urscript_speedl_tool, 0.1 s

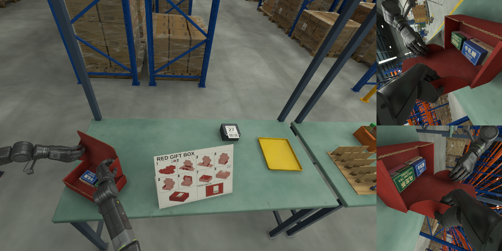R -288 831 489, 31 55 78, -93 -1 37, 0, tips 18 43 122, 21 56 124, 4 55 124, -12 64 121, -28 56 109. L -492 831 575, 35 55 76, -91 0 42, 0, tips 17 -44 121, 21 -57 124, 4 -56 123, -12 -67 121, -27 -58 109. Base. Camera 1014, 7 71 70, 100 -9 0

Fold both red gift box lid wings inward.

speedl(in_tool([0.034, 0.005, -0.015, -0.04, -0.10, 0.00]), a=5) # right
rq_move(255) # right
set_thumb([0.000, 0.000, 0.000]) # right
set_index([0.000, 0.000, 0.000]) # right
set_middle([0.000, 0.000, 0.000]) # right
set_ring([0.000, 0.000, 0.000]) # right
set_little([0.000, 0.000, 0.000]) # right
speedl(in_tool([0.039, 0.001, -0.017, 0.01, -0.13, 0.01]), a=5) # left
rq_move(255) # left
set_thumb([0.000, 0.000, 0.000]) # left
set_index([-0.003, 0.015, -0.003]) # left
set_middle([0.000, 0.000, 0.000]) # left
set_ring([0.000, 0.000, 0.000]) # left
set_little([0.000, 0.000, 0.000]) # left
set_base([0.000, 0.000, 0.00])
